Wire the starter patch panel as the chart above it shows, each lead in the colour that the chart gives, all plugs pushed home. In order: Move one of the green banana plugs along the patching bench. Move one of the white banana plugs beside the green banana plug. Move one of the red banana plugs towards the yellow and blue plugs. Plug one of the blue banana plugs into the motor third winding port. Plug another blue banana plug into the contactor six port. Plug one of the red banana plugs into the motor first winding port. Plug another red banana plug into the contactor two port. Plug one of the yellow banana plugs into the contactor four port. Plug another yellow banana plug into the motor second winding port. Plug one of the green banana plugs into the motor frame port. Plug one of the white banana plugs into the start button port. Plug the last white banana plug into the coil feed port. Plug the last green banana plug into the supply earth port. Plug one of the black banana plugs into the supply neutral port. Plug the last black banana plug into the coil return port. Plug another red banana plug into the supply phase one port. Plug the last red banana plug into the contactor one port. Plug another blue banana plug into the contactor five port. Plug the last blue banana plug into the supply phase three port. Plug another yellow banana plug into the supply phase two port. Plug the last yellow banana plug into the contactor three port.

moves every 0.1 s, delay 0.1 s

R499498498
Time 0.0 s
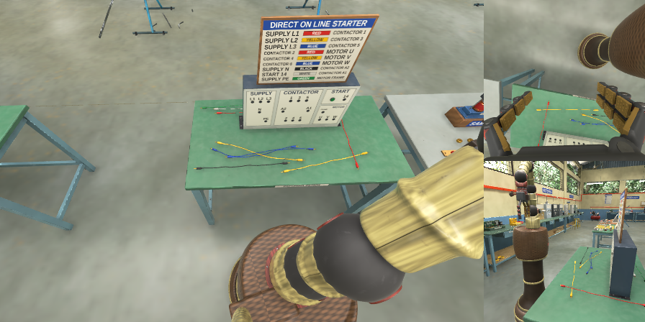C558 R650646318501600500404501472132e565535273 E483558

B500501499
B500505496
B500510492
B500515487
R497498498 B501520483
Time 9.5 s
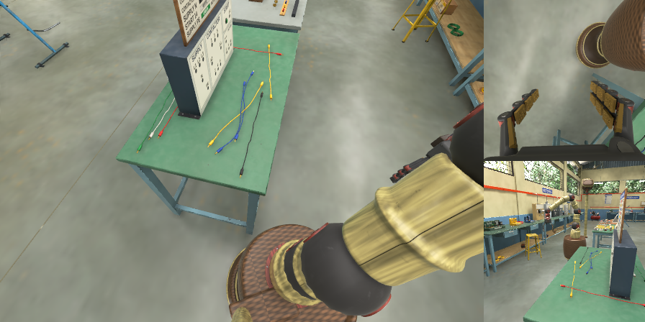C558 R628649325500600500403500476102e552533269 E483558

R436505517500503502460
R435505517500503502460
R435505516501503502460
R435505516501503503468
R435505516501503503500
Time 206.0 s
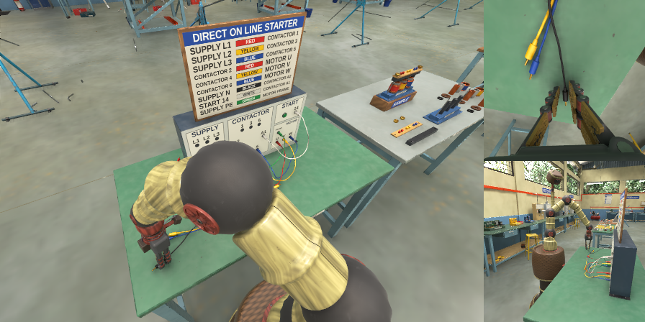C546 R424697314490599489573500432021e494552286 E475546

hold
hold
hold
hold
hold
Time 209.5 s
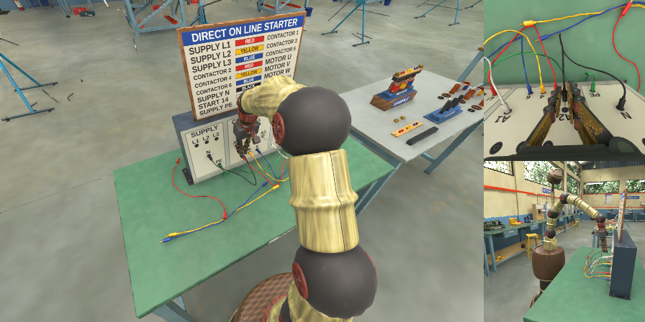C546 R498661417492598517412501452012e523549311 E475546

R500499501
hold
hold
R500498499
hold
hold
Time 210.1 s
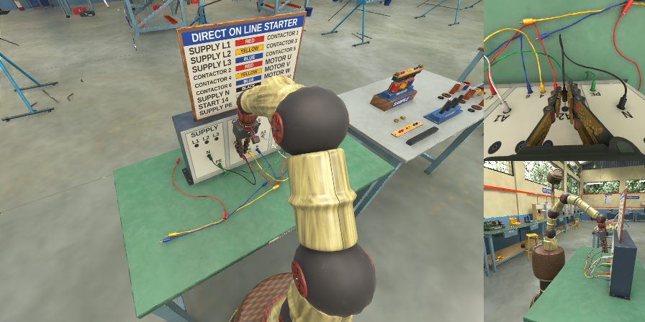C546 R498661418492598518412501452012e523549312 E475546

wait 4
R500498500
R498498502
R497498503
R497499504
R497499504
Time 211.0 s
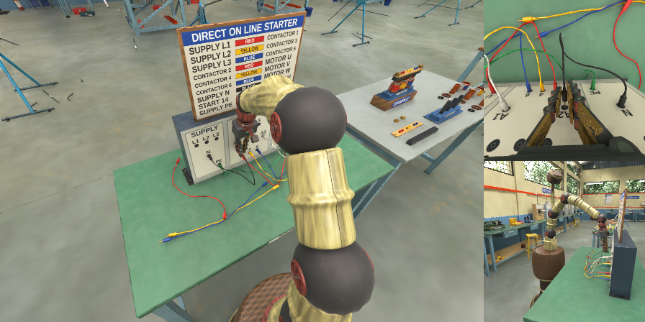C546 R497661419492598517412501452012e523549313 E475546

R498498504
R498497504
R498497505
R496497505
R496497505
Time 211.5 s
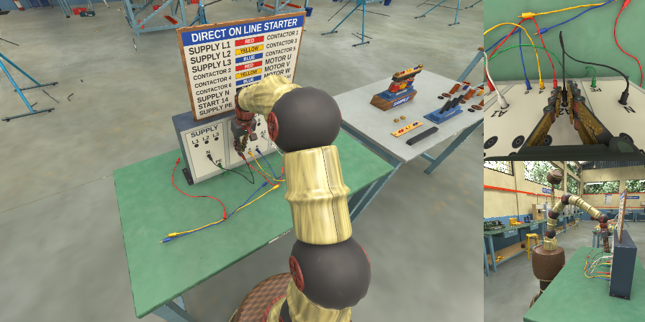C546 R495661422492598517412501453012e522551316 E475546

R497497505501500501500
R497496505
R496496507
R495496508
R495496509
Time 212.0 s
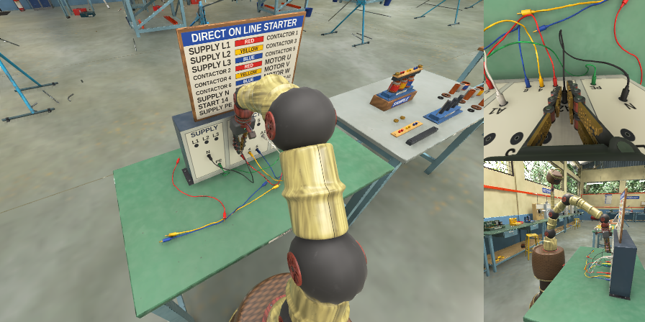C546 R494661424492598516412501452012e521552319 E475546

R500499499500500500500
R500497499502500501500
hold
hold
hold
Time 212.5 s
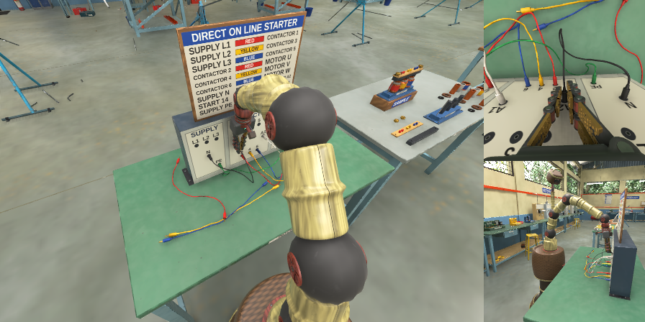C546 R495661424492598517412501452012e521552317 E475546

hold
R500498498500500500500
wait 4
R500498499501500500515
R500497499501500500509
R500496499501500501500
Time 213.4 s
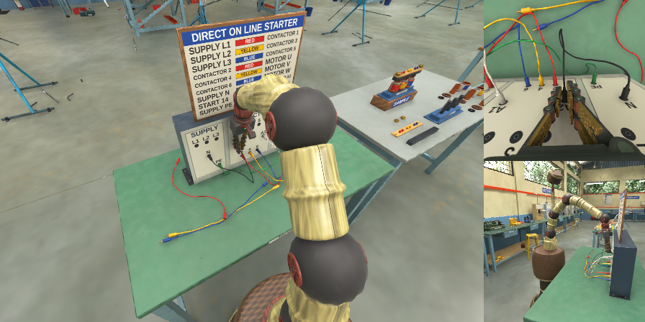C546 R495661424492598517412501453012e521551317 E475546

hold
hold
hold
hold
hold
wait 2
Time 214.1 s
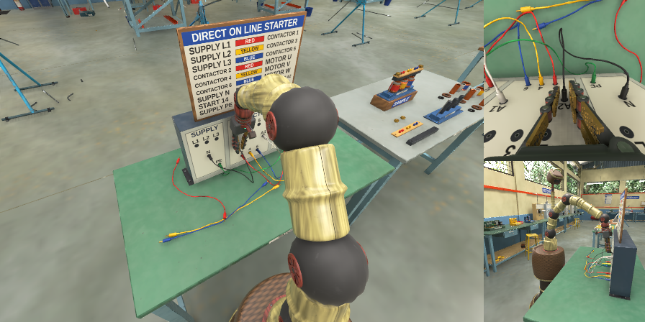C546 R495660424491598517412501452021e522551316 E475546

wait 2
R504489493
R507479487500502500522
R513470483500509500500
R517470482499516499500
R521472483499525499500
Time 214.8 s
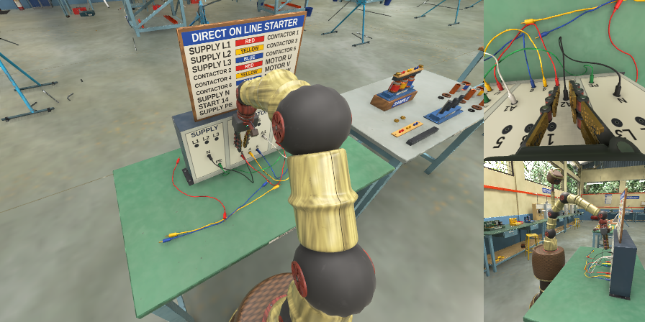C546 R499651418493598518407501463021e524546308 E475546

R523474485499533499500
R525476485498537500500
R525475485498538500500
R526475484498538500500
R526477484499539500500
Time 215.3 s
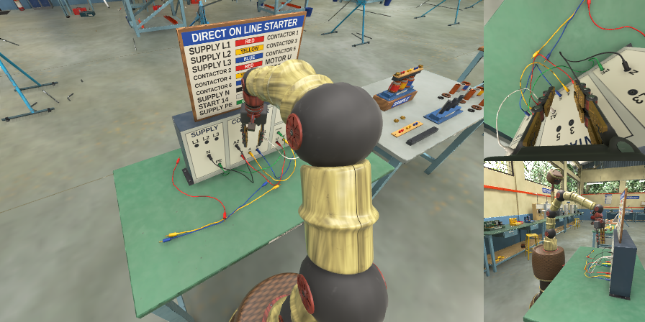C546 R511639411504598517403500523043e527541299 E475546

R526484484499539500500
R526497484498537500500
R522523487498527500500
R516548490499517500500
R510563492
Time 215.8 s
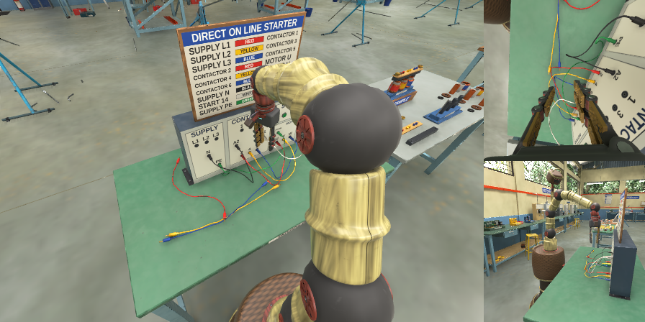C546 R522645404510599511429500570043e528541298 E475546

R507564494500502499500
R505561495
R504558495
R503547496
R503536497
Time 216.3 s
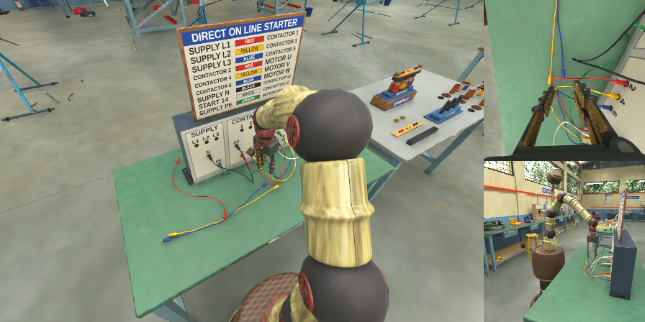C546 R525676402511599510430501572043e528548308 E475546

R502522498
R501515498
R501507499
R501505498
R500501499
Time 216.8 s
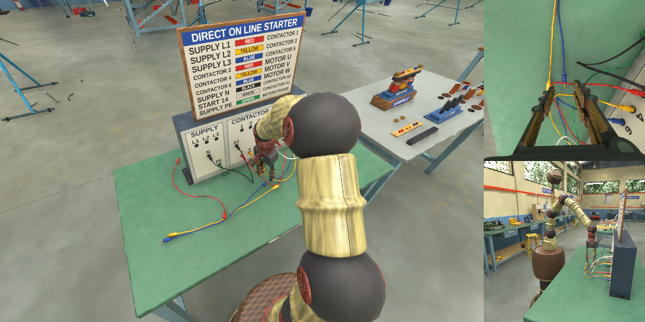C546 R526684402511599511430500571043e528551311 E475546

hold
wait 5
R499499498
hold
hold
hold
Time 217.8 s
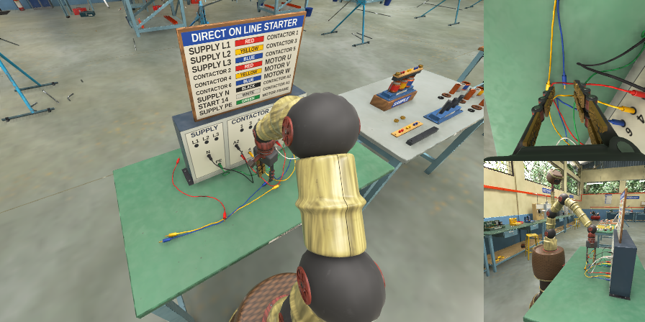C546 R525684402511599511430500571043e528551311 E475546

R506503505500500500478
R511508510
R515511513
R514508513
R509504508501500500500
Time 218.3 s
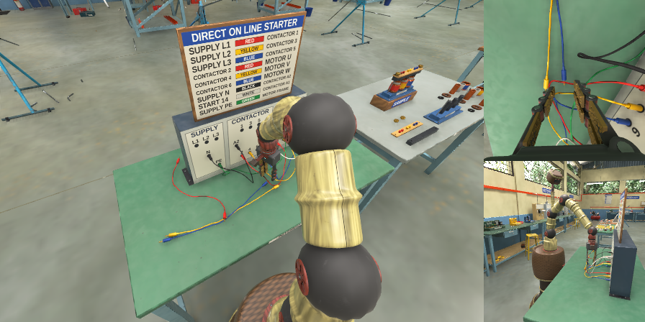C546 R530688406511599510430501571039e529554317 E475546

R504500503
R499502496
R495506493
R492509491
R490510490
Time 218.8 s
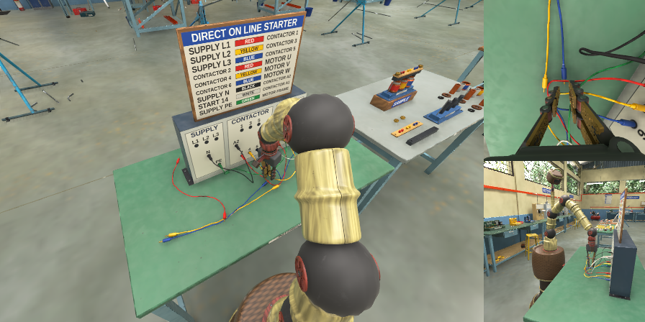C546 R529691406511599511430500571021e529555318 E475546

R490511490
R490511489
R491509489
R491507488
R491507488
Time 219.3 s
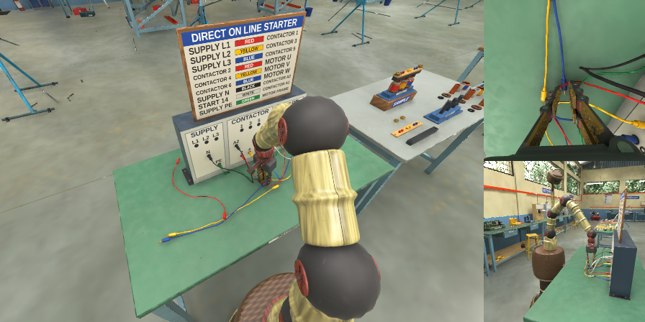C546 R524695402511599512430499571020e526555317 E475546

R492506488
R494506490
R497505492
R499505494
hold
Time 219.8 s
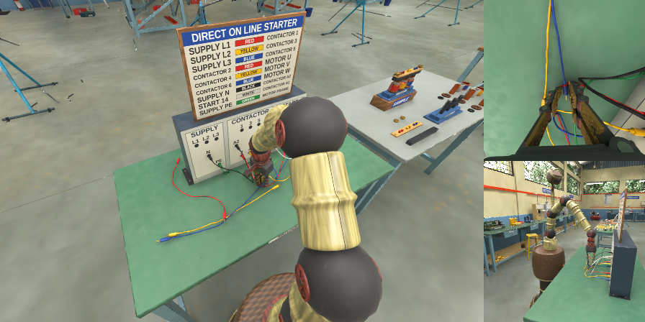C546 R521695399511599512430499571021e526555315 E475546

hold
hold
hold
R498505494500498498500
R495506492502495496500
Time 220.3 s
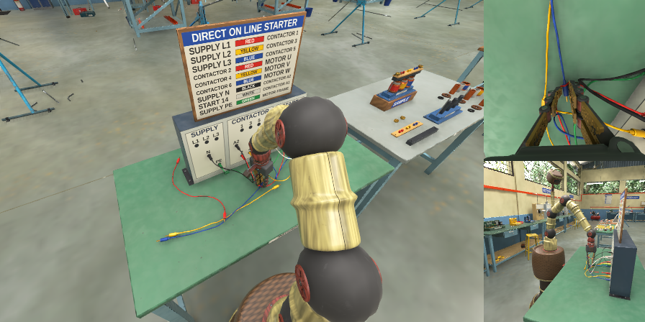C546 R521696399511599512429499571021e525555315 E475546

R494507492502495496500
R496507491501496497490
R498507493499498498490
R500507493498499499490
R501507494498499499500
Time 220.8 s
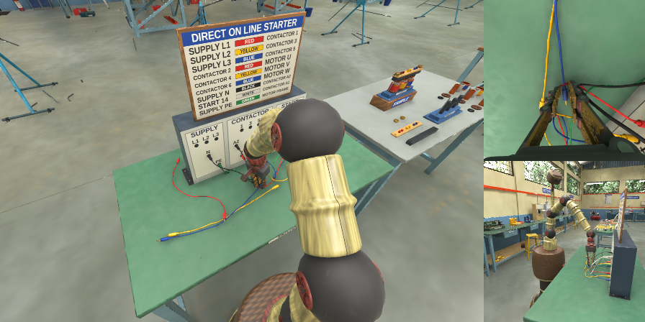C546 R518696398514598517426499567019e523554313 E475546

R501506494498499499490
R502506493498499499492
hold
hold
hold
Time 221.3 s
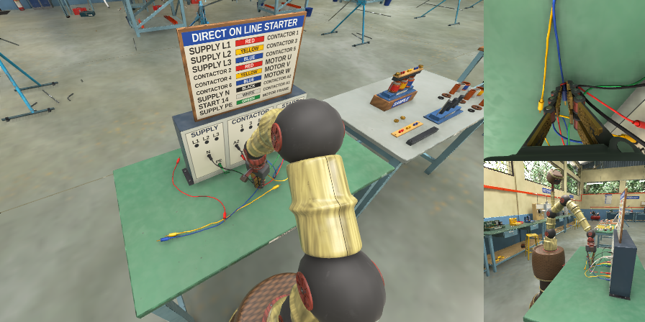C546 R518696398513598517425498566011e524554313 E475546

R503506493497500499490
hold
hold
R503505493498500499514
R503504493498500499511
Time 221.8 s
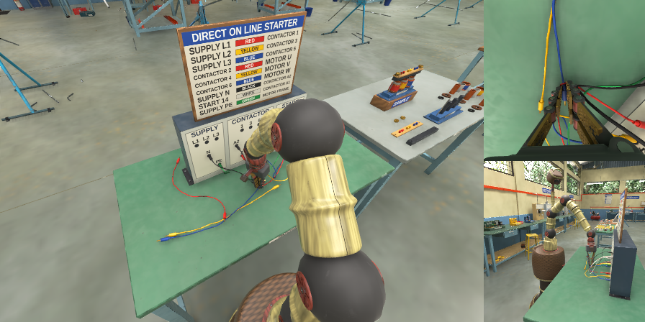C546 R518696398513598517426499567010e524554313 E475546

hold
R503503494498499499519
R501493494
R498483496498500499500
R497476496
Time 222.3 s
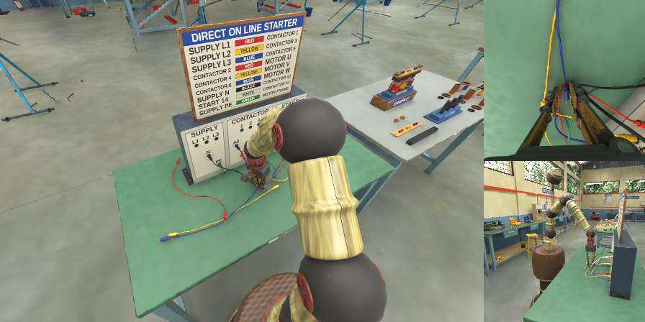C546 R518693396514598516425500567025e524553311 E475546

R497475497
R499480497
R499486498
R500491498
R500494498
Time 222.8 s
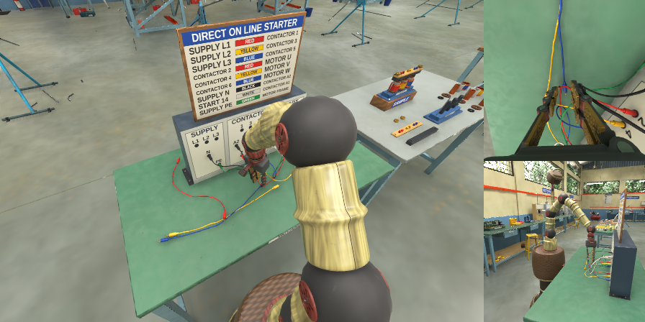C546 R517685396514598515425501567029e524549306 E475546

R500496499
hold
hold
hold
R502486496
R503473493500497500500
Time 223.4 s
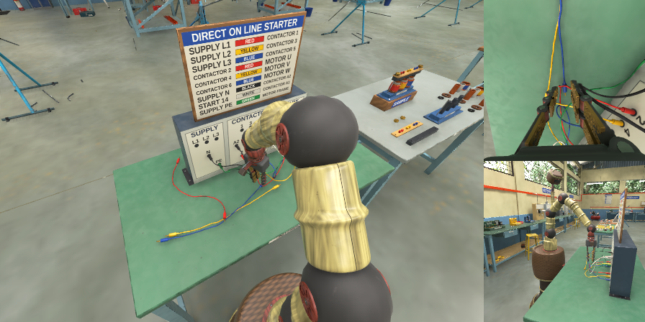C546 R517684395515598515426501567029e524548305 E475546

R503461488500488500500
R501460484500478500500
R498467483499468501500
R496477485499463501500
R496483486499460500500
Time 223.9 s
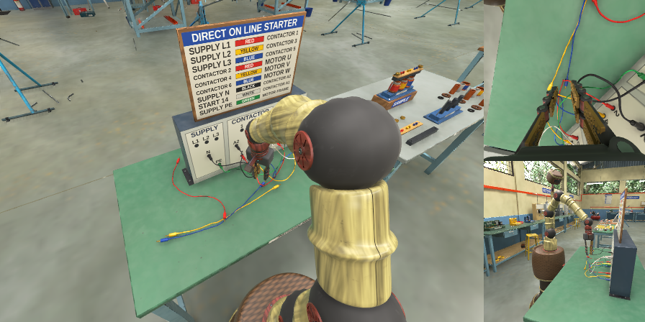C546 R517667389508598519407500538029e528541289 E475546

R495484486499460500500
R495483485499460500500
R495483485499460500500
R495485484499460500500
R493486485499460501513
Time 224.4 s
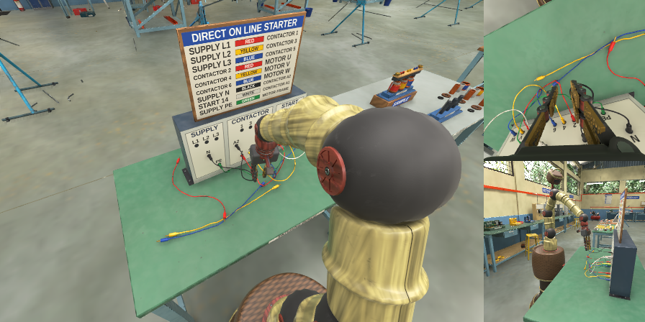C546 R514660382495598519405501469029e531538279 E475546

R492490486499460501500
R490493487499460500500
R488497487499460500500
R485500487499459500500
R484503488500459500500
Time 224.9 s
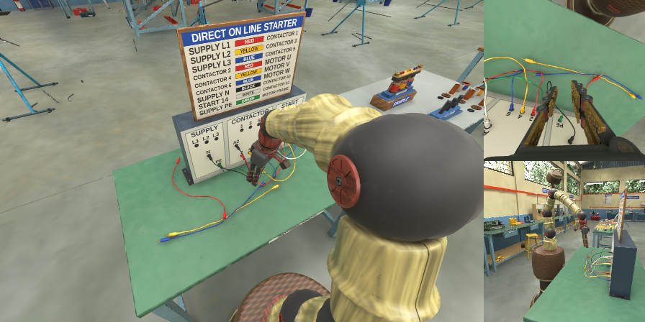C546 R509656376484598510448500415038e531537278 E475546

R483505489500460500500
R483507488500461500500
R483508488500460500500
R483507488500460500500
R483507489500460500500
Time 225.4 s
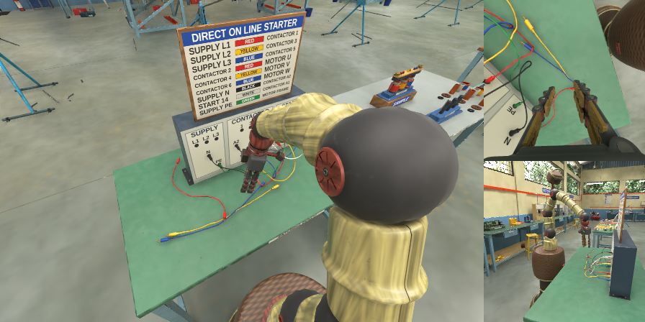C546 R500660370483598498516501401042e529539283 E475546

R483507489500460500500
R483507489500460500500
R484507489500461500500
R484507489500461501500
R484507489500460501500
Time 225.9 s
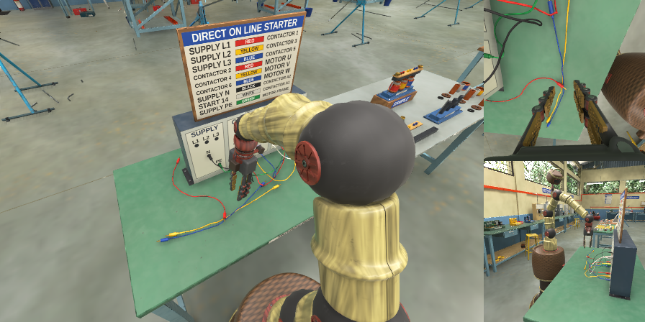C546 R491665365490599487576500435042e525541288 E475546

R483508489500460501500
R482515489500461500500
R482523490501464500500
R485530492501474501500
R488531495500485501500
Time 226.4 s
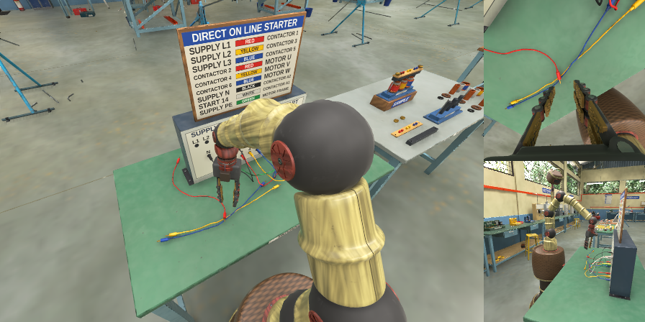C546 R482673360500599484600499496042e518544294 E475546

R494524498500494501500
R497517499
R499508500
R500505499
hold
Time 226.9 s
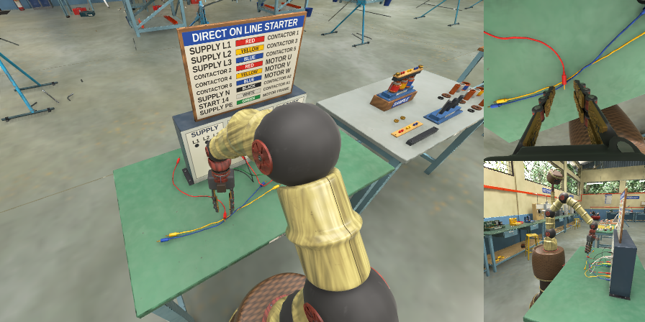C546 R479683359501599484600500505042e515547298 E475546

R501500499500500500500
hold
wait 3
R502498500
hold
hold
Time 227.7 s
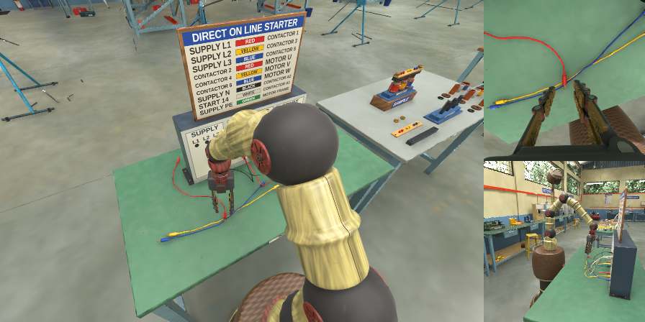C546 R479684359501599484600500505042e515547299 E475546

R502499500
hold
hold
R501509505500501500479
R500520510500503500500
R500527511500503500500
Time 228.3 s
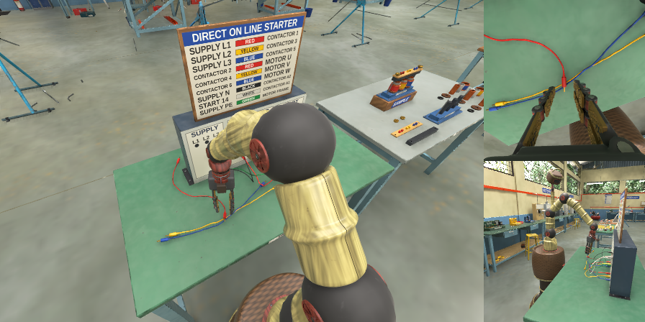C546 R479688362501599484600500503042e513550303 E475546

R500524508
R501519503
R502513499
R502507498
hold
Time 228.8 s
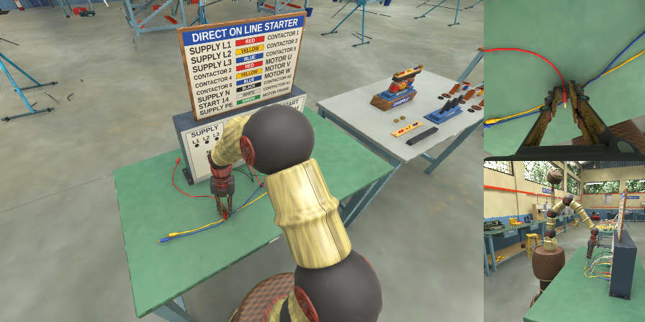C546 R479697363501599484600500502021e511554308 E475546

R500502499500501501485
hold
hold
hold
hold
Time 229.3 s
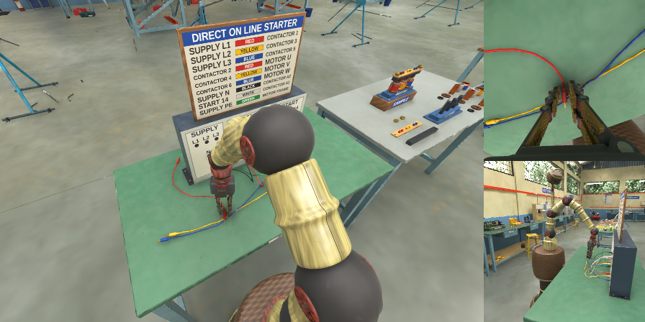C546 R479697364500599485600500501019e511554308 E475546

hold
hold
hold
hold
hold
R501487497
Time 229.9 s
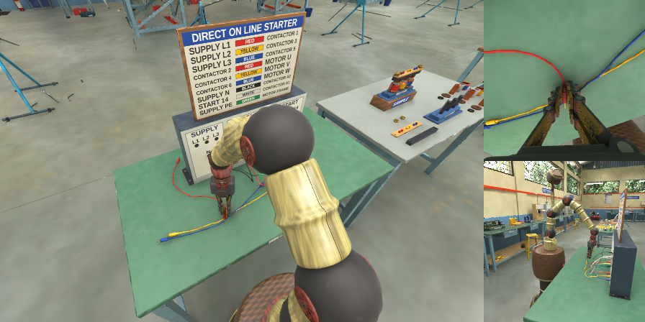C546 R479697364500599485600500501012e511554308 E475546

R501472494500501500500
R496456486500506500500
R490450474500513500500
R482450462499520500500
R477455455499524500500
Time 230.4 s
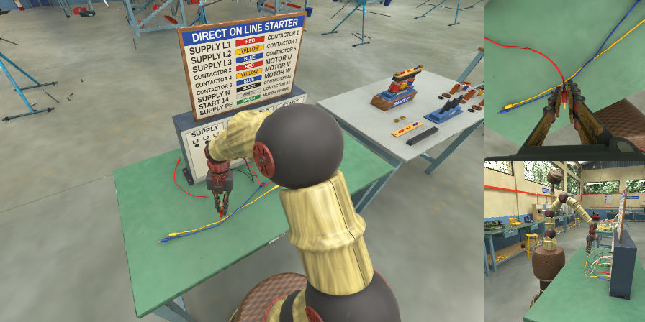C546 R475678354497599486599501485012e517544292 E475546

R473458451498527500500
R472459451498528500500
R473458451498528500500
R474458451498528501500
R474458450498528501500
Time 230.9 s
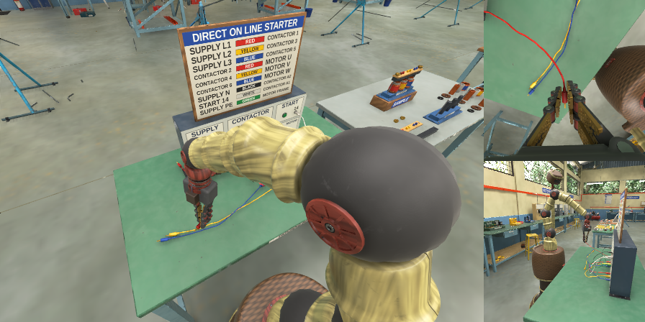C546 R461657330491599488581500441012e527537269 E475546

R474458451499528501500
R473458451499528501500
R473459452498528501500
R474458457498531501500
R477459467498535501500
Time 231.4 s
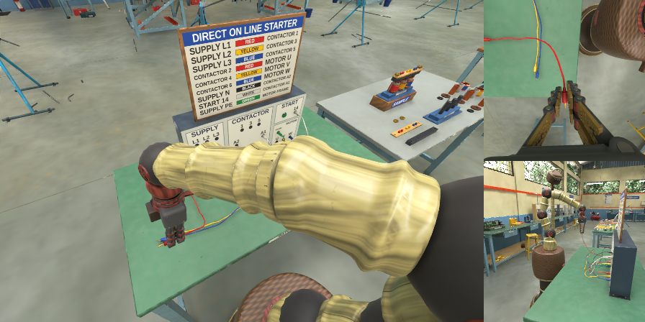C546 R446637307485599494542501409012e541535257 E475546

R486466491499538501500
R496476517499539501500
R507489543499537501500
R514497558500534501500
R519503565501531500500
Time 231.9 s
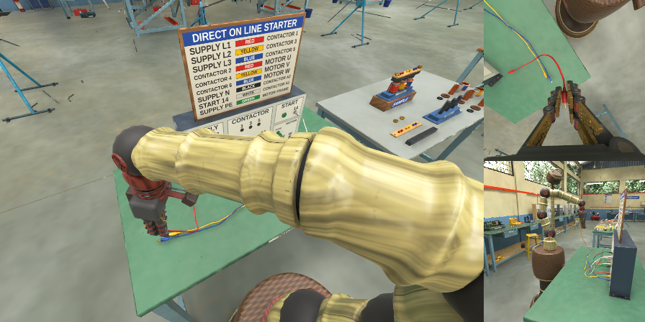C546 R445628317482598503479499402012e541534257 E475546

R520503566502529500500
R520504566502528500500
R520504566502528500500
R520505566502528499500
R519505566502528499500
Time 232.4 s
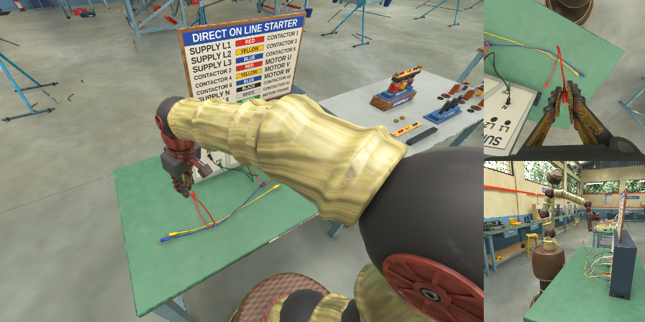C546 R455630351485598511435499424012e530534266 E475546

R518507566502526499500
R515509566502523500500
R509515564502517500500
R503520559502510499500
R498521549502504499500
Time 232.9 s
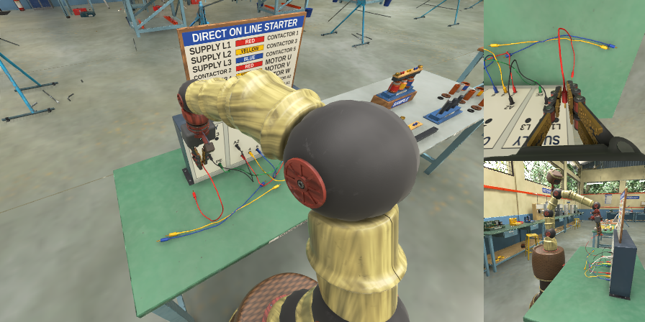C546 R461637383491598515413500451012e519538286 E475546

R495516537
R495508524
R495503515
R496499508
R497499505
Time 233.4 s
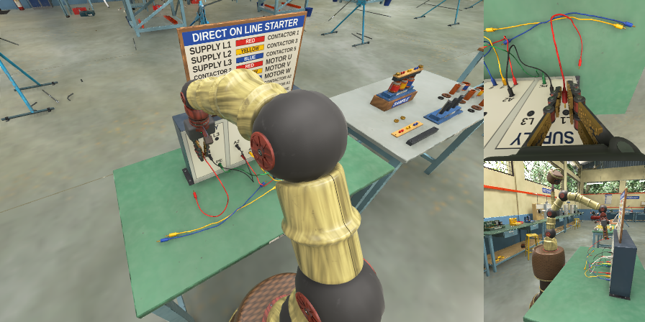C546 R458643395491598517412501452012e514542296 E475546

hold
hold
hold
hold
hold
R501499501
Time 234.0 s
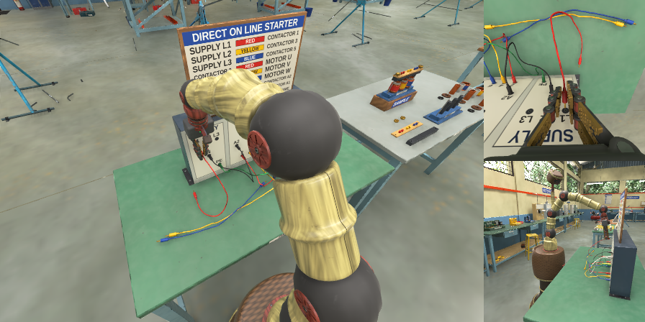C546 R458643396491598517413501452012e514542297 E475546

R500499503
R499499504
R498499504
R498498504
R499498504
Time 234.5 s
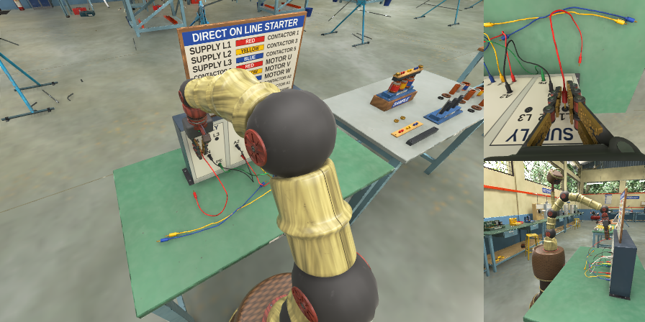C546 R456643398491598517413501452012e513543299 E475546

R499498505
R499497505
R498496506
R498495507501501501500
R501499500500500500500
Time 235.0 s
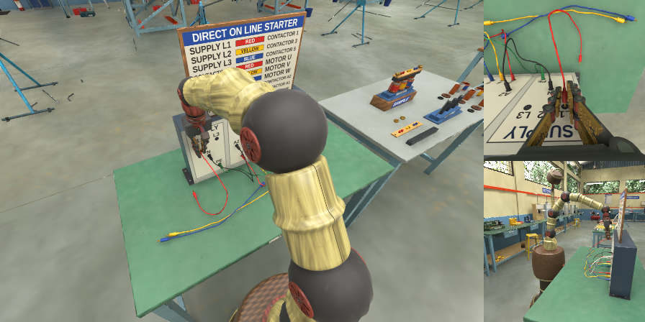C546 R455643400492598515412501452012e511544302 E475546

R502498499501500501500
hold
hold
hold
hold
R502497500
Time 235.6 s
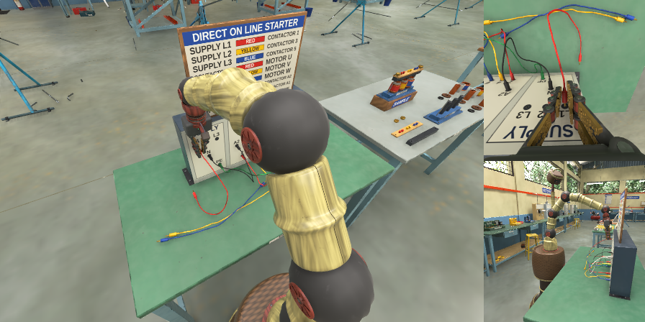C546 R456643399491598516413500451012e512544300 E475546

R501496501501501501500
R500497503
hold
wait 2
R500497504
hold
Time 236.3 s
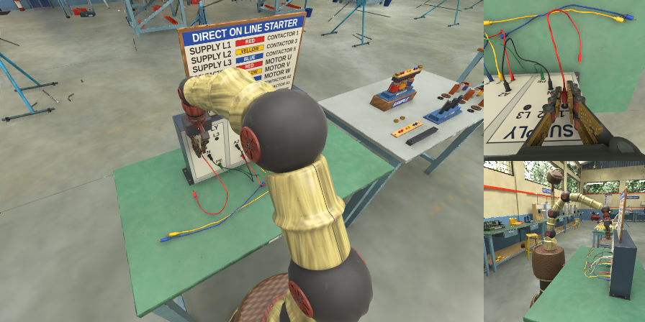C546 R455643400491598516412500452012e511544302 E475546

R500497503
R500498502
hold
R500496502
hold
R501496503
